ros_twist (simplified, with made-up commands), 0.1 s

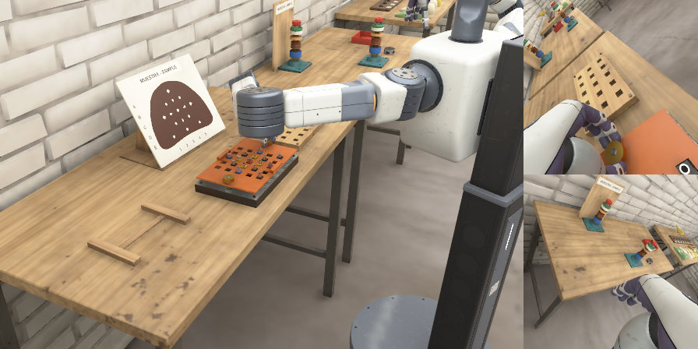R 398 -341 327, 0 0 -100, 88 -48 0, 96, tips 15 -12 123, 21 106 124, 4 106 125, -13 107 122, -28 104 102. L 465 264 61, 0 1 -100, -34 94 1, 22, tips 16 -27 124, 24 -65 125, 6 -64 125, -10 -43 56, -22 -42 51. Base. Camera -548 1207 726, 64 -59 -49, -67 -74 0

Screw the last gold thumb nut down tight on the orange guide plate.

right_twist: {linear: {x: 0.000, y: 0.000, z: 0.000}, angular: {x: 0.00, y: 0.00, z: 0.00}}
right_gripper: {position: 0.096}
right_thumb: {thumb_x: 0.000, thumb_y: 0.000, thumb_z: 0.000}
right_index: {index_x: 0.000, index_y: 0.000, index_z: 0.000}
right_middle: {middle_x: 0.000, middle_y: 0.000, middle_z: 0.000}
right_ring: {ring_x: 0.000, ring_y: 0.000, ring_z: 0.000}
right_little: {little_x: 0.000, little_y: 0.000, little_z: 0.000}
left_twist: {linear: {x: -0.005, y: -0.003, z: -0.001}, angular: {x: 0.00, y: 0.01, z: -2.13}}
left_gripper: {position: 0.007}
left_thumb: {thumb_x: 0.000, thumb_y: -0.016, thumb_z: -0.010}
left_index: {index_x: -0.005, index_y: 0.010, index_z: -0.005}
left_middle: {middle_x: 0.000, middle_y: 0.000, middle_z: 0.000}
left_ring: {ring_x: 0.000, ring_y: 0.000, ring_z: 0.000}
left_little: {little_x: 0.000, little_y: 0.000, little_z: 0.000}
cmd_vel: {linear: {x: 0.000, y: 0.000}, angular: {z: 0.00}}
